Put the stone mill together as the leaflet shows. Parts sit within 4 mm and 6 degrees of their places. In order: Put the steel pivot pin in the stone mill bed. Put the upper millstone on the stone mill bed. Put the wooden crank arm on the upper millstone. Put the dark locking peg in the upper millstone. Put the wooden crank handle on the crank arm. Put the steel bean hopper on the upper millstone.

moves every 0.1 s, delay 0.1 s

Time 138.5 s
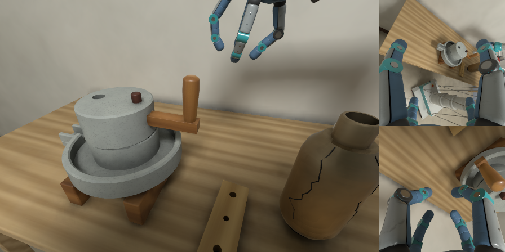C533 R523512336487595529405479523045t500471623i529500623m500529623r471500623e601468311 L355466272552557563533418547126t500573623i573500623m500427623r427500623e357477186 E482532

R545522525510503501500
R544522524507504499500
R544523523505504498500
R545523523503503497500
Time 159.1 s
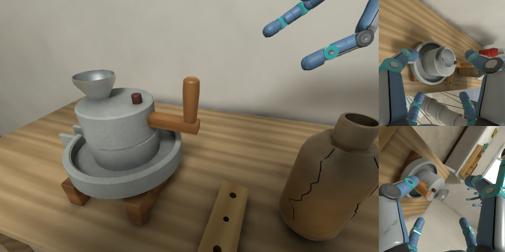C533 R524498304418557497446424535095t500446623i554500623m500554623r446500623e634459279 L417491325567562542538423552094t500554623i554500623m500446623r446500623e367482237 E482532

L495501498502500497500
hold
hold
hold
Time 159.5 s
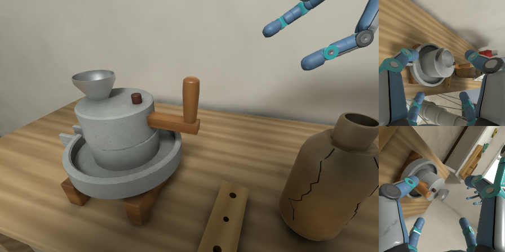C533 R524499304418557497446424535095t500446623i554500623m500554623r446500623e634459279 L415492324569557544534420550094t500554623i554500623m500446623r446500623e365485233 E482532

hold
hold
hold
hold
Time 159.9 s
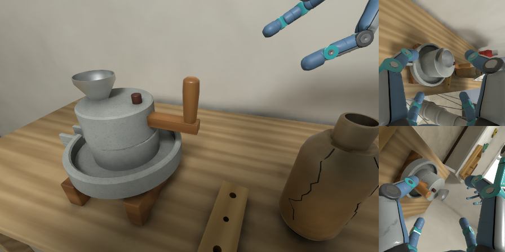C533 R524499304418557497446424535095t500446623i554500623m500554623r446500623e634459279 L415492324569557544534420550094t500554623i554500623m500446623r446500623e365485233 E482532

hold
hold
hold
hold
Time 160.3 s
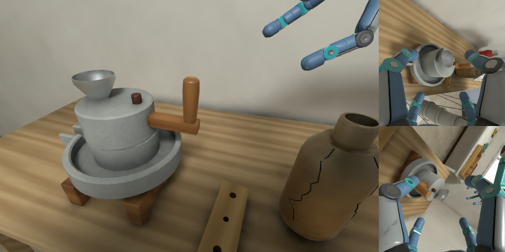C533 R524499304418557497446424535095t500446623i554500623m500554623r446500623e634459279 L415492324569557544534420550094t500554623i554500623m500446623r446500623e365485233 E482532

done
